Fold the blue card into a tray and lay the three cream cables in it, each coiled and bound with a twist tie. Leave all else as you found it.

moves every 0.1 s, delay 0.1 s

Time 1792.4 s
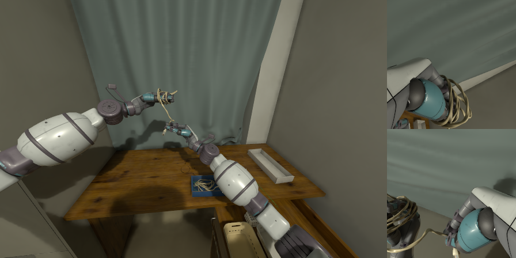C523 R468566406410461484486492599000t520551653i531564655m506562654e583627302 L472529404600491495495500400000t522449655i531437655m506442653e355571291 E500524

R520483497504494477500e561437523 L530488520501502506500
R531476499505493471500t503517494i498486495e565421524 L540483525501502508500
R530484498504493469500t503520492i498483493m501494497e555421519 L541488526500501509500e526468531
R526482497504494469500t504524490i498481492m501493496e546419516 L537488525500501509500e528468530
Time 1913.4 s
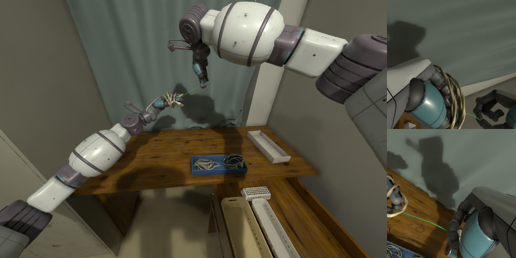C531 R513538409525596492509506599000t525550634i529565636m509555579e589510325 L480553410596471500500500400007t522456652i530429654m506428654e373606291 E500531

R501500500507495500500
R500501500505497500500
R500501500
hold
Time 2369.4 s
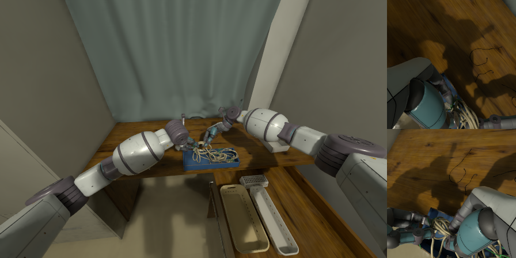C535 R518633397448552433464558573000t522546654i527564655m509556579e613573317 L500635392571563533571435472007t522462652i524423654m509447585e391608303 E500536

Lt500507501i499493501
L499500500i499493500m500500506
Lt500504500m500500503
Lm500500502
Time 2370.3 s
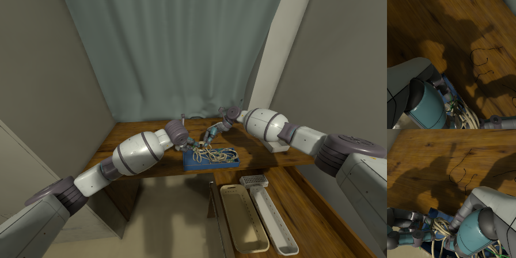C535 R518633397448552433464558573000t522546654i527564655m509556579e613573317 L500635392571563533571435472020t521470653i522414655m509446593e391608303 E500536

hold
hold
hold
hold
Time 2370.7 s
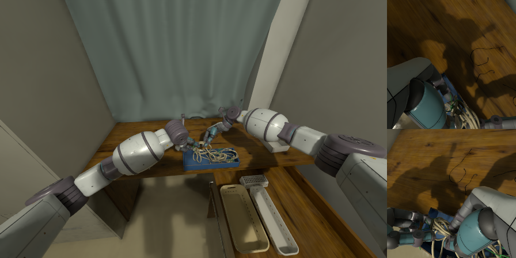C535 R518633397448552433464558573000t522546654i527564655m509556579e613573317 L500635392571563532571435473020t521470653i522414655m509446593e391608303 E500536

hold
L498499500500504500500t500498500i500502500
L497499501500509499500
L496499502500511499500t501492499i501507499m500500498
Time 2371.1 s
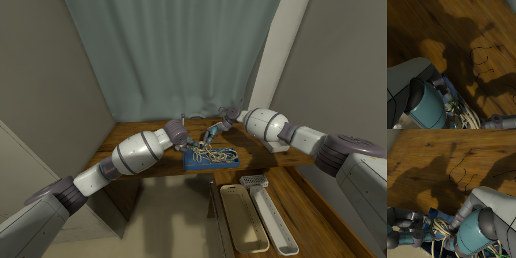C535 R518633397448552433464558573000t522546654i527564655m509556579e613573317 L499635392572563529570435470019t521469653i522414655m509446593e390608303 E500536

L497499502500511499500t500499500i500501500m500499500
L498499502500511499500t500495499i500504499m500500499
L497499502500511499500t499503501i499498501m500500501
L497499502500511499500i500499501
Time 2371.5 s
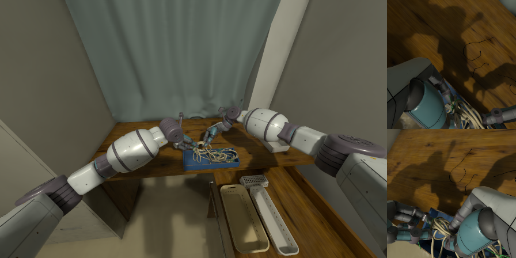C535 R518633397448552433464558573000t522546654i527564655m509556579e613573317 L499635392576562519564434460014t522465653i523417654m509446592e387606302 E500536

L497499502500510499500
L498499501500506500500t500501500
L499500500500503500500
hold
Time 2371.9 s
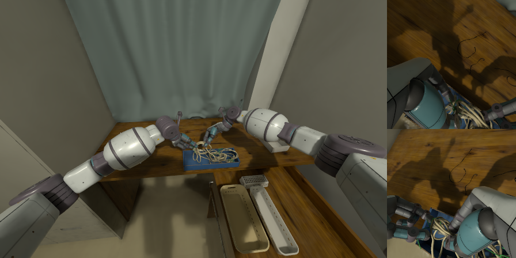C535 R518633397448552433464558573000t522546654i527564655m509556579e613573317 L498634392578562508557433452016t521468654i523416655m509446593e385604302 E500536

hold
hold
hold
L500500500
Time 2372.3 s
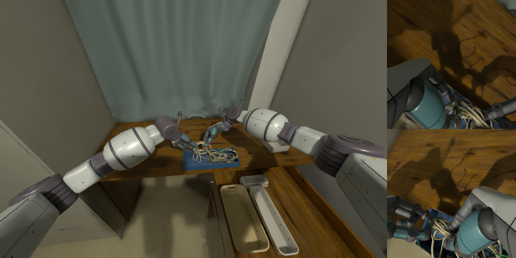C535 R518633397448552433464558573000t522546654i527564655m509556579e613573317 L498634392578562508557433452016t521468653i523416655m509446593e384604302 E500536

Lt500499500i500502500
Lt500496500i500506500
L499499500t500494500i500507500
Li501507500
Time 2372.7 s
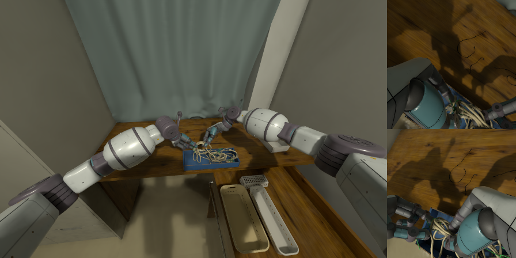C535 R518633397448552433464558573000t522546654i527564655m509556579e613573317 L498634392578562508557433452013t521466653i523419655m509446593e384604302 E500536

L499499500t500495500i501507500
L499499500t500495500i501507500
L499499500t500495500i501507500
L499499500t500495500i501508500
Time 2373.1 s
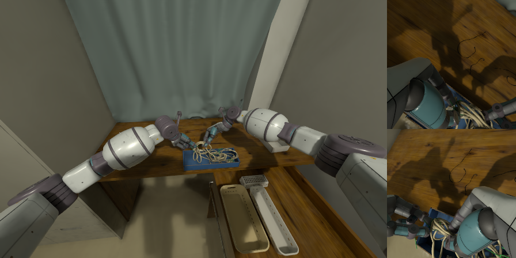C535 R518633397448552433464558573000t522546654i527564655m509556579e613573317 L497634392578562508557433452002t521459653i524427656m509446593e384604302 E500536

L499499500t500495500i501508499
L498499500t500495500i501508499
L498499499t500495500i501507499
Lt500494500i501504499
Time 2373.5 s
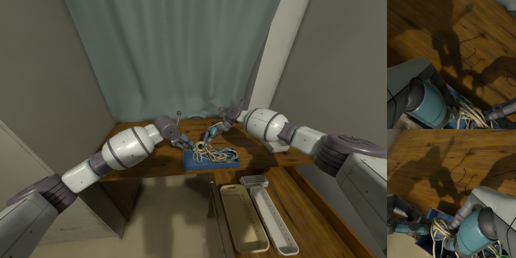C535 R518633397448552433464558573000t522546654i527564655m509556579e613573317 L497634392578562508557433452000t522455654i525435655m509446593e384603302 E500536

L499499500t500493499
Lt500493499
Lt500495499i500502500
Lt501484495i502513495m500500498
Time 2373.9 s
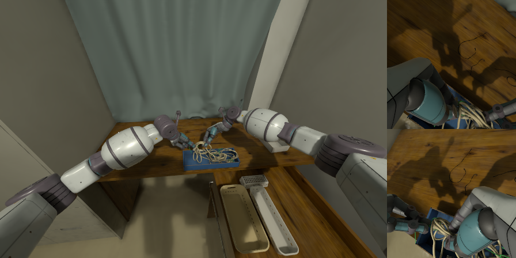C535 R518633397448552433464558573000t522546654i527564655m509556579e613573317 L496633392578562508557433452000t522452654i525435655m509446593e383603302 E500536

Lt502473490i504524490m500501496
Lt504466485i506530485
Lt504466486m500500496
Lm500500496
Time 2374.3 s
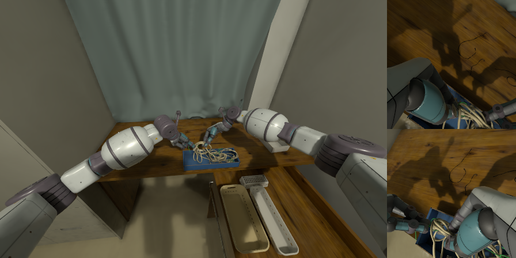C535 R518633397448552433464558573000t522546654i527564655m509556579e613573317 L496633392578562508557433452000t521450654i525437655m509447589e383603302 E500536

Lm500500496
Lm500500496
Lm500500496
Lm500500496
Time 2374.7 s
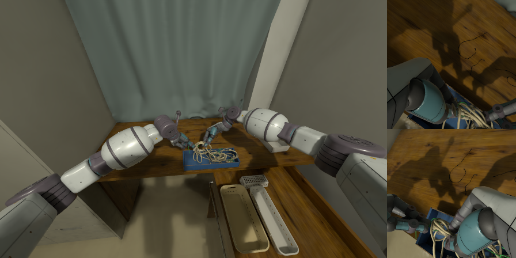C535 R518633397448552433464558573000t522546654i527564655m509556579e613573317 L496633392578562508557433452000t520449654i525436655m509446585e383603302 E500536

L500499500493495499500m500500496
L500499499484487498500m500499497
L500499500478483498500
L501499500476482498500m500498499
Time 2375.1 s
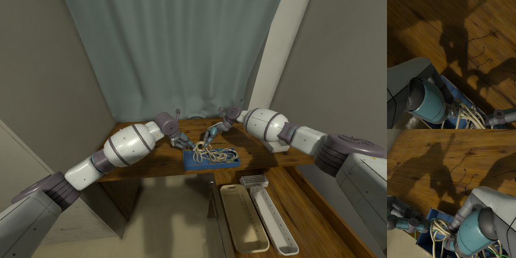C535 R518633397448552433464558573000t522546654i527564655m509556579e613573317 L496633392579561508560426469000t520449654i525436655m509446580e386603304 E500536

L500499500475481498500
L500499500475481498500
L500499500475482498500
L501499500475482498500
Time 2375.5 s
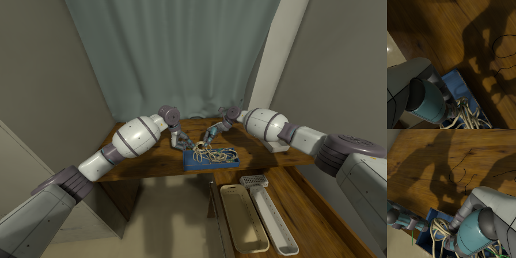C535 R518633397448552433464558573000t522546654i527564655m509556579e613573317 L496633392579561508560421513000t520449654i525436655m509444579e394602309 E500536

L501500500475481498500e517494512
L501500500475481498500e510487513
L500499501475482498500e505481513
L499499500475482497500
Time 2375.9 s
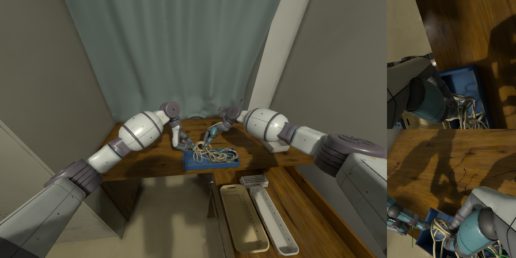C535 R518633397448552433464558573000t522546654i527564655m509556579e613573317 L496632392578562508548432555000t520449654i525436655m509444579e400600314 E500536

L499498501476481497500e509494507
L500500500476481497500e506492506
L500499501476482498500
L500499501476482497500
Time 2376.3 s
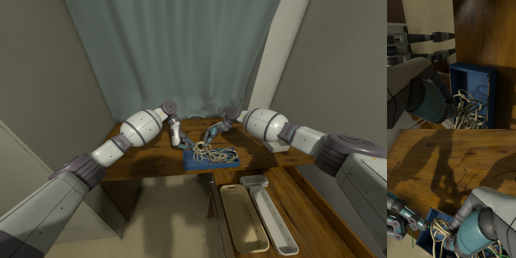C535 R518633397448552433464558573000t522546654i527564655m509556579e613573317 L496632392578562508529452583000t520449654i525436655m509444579e403596318 E500536

L500501500475482497500
L500500501476481497500
L500499501482486498500t505468486
hold
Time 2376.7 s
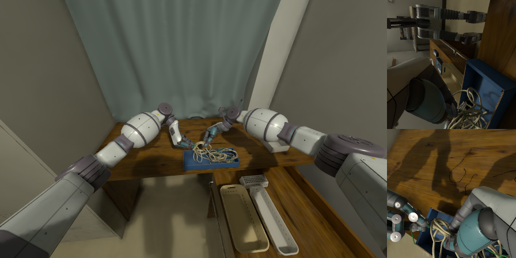C535 R518633398448552433464558573000t522546654i527564655m509556579e613573317 L496632393578562508499488599000t520449654i525436655m509444579e407598318 E500536

hold
hold
L500500500500500500500
hold
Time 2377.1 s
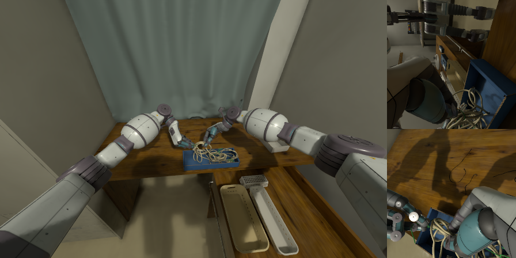C535 R518633398448552433464558573000t522546654i527564655m509556579e613573317 L496632393578562508497492600000t520449654i525436655m509444579e407599318 E500536

L500500500494495499500
L500500500484488498500
L500501501478483498500
L500500502476481497500
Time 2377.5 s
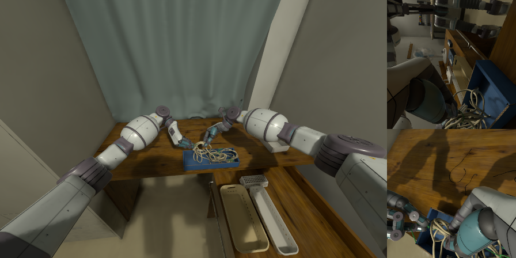C535 R518633398448552433464558573000t522546654i527564655m509556579e613573317 L496632393578562507485507599000t520449654i525436655m509444579e407600317 E500536

L499500501476481497500
L499500500476481497500
L499500500476481497500
L499501500476481497500
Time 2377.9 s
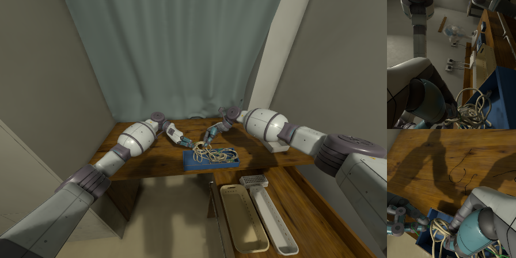C535 R518633398448552433464558573000t522546654i527564655m509556579e613573317 L496632393578562507460539583000t520449654i525436655m509444579e406606313 E500536

L500501500476481496500
L500500501476481496500
L499501501476481497500
L499500500476481497500
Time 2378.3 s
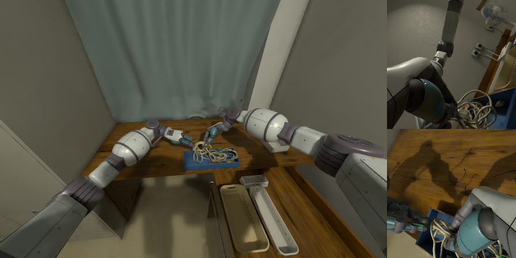C535 R518633398448552433464558573000t522546654i527564655m509556579e613573317 L496632393578562507444565550000t520449654i525436655m509444579e401613306 E500536

L500501499477480497500
L500501500477480497500
L499500500477480496500
L499500500476481496500
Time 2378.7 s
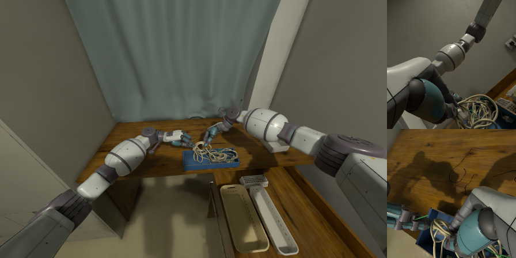C535 R518633398448552433464558573000t522546654i527564655m509556579e613573317 L496632393578562507437577514000t520449654i525436655m509444579e393618297 E500536

L499502499476481497500
L500501500477480497500
L500501500477480497500
L500501499477481497500
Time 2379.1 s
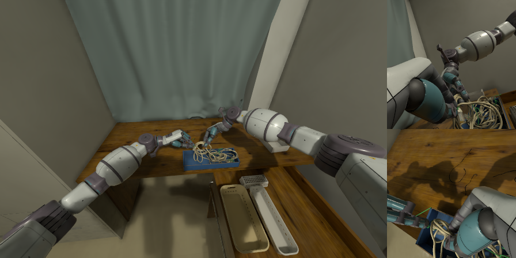C535 R518633398448552433464558573000t522546654i527564655m509556579e613573317 L496633394578562507444575464000t520449654i525436655m509444579e384620288 E500536

L500501499476481498500
L501500499476480498500
L500500499480483498500
L500501499486488499500
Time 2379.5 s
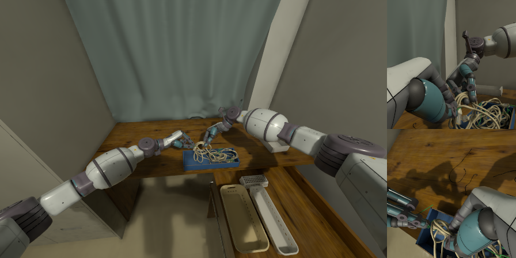C535 R518633398448552433464558573000t522546654i527564655m509556579e613573317 L496633394579561507462557428000t520449654i525436655m509444579e372610286 E500536

L500501499489491500500
L500499500490492500500
L500499500491492499500
L500500499490492499500
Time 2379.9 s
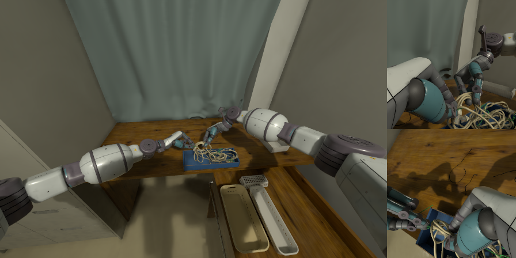C535 R518633398448552433464558573000t522546654i527564655m509556579e613573317 L496633393579561507473545415000t520449654i525436655m509444579e365593292 E500536

L500501499489492500500
L499499501489492500500
L500501500489492500500e504456519
L500501500487490500500e506459517
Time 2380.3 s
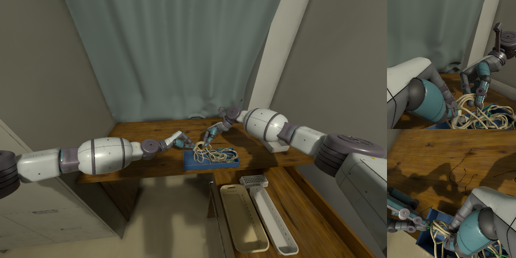C535 R518633398448552433464558573000t522546654i527564655m509556579e613573317 L496633393579561508483533407000t520449654i525436655m509444579e363573300 E500536

L500500500483487499500
L500499500482486499500e511455518
L500501499488491500500
hold
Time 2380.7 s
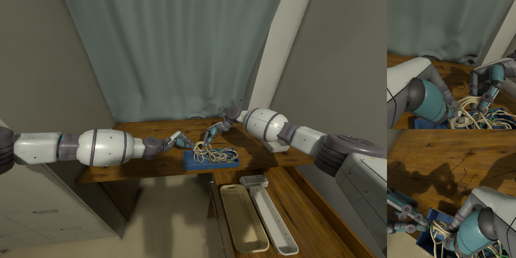C535 R518633398448552433464558573000t522546654i527564655m509556579e613573317 L496633393579561508503509400000t520449654i525436655m509444579e366557307 E500536

hold
hold
hold
L501500500500500501500
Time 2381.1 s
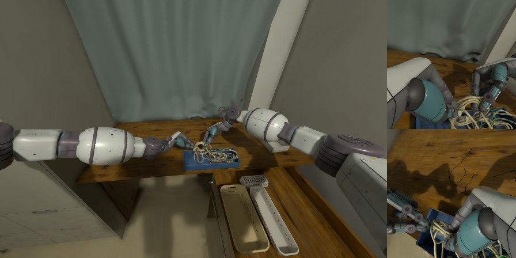C535 R518633397448552433464558573000t522546654i527564655m509556579e613573317 L496633393579561508504508400000t520449654i525436655m509444579e367554308 E500536

hold
L501499500495496500500
L500500499486489498500e509479509
L500499500479483498500e512474511
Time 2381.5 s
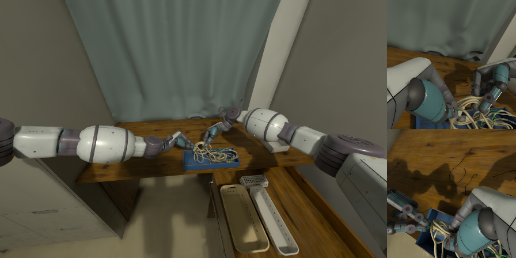C535 R518633397448552433464558573000t522546654i527564655m509556579e613573317 L496633393579561508508503400000t520449654i525436655m509444579e368551309 E500536

L499502499475481498500e512477510
L501500499474480498500e512483509
L501500499474480498500e511490508
L501500498474481499500
